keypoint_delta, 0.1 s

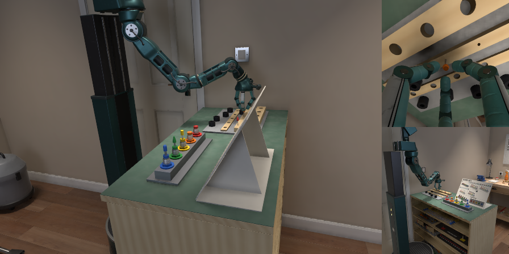R 260 390 1371, 0 100 0, -98 0 -19, 24, tips 0 -19 152, 18 11 152, -17 10 152. Base. Camera 1332, -2 33 94, 100 7 0

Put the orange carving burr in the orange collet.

R500512501492500496508500499t500505500i498498500m504498500 B500500500
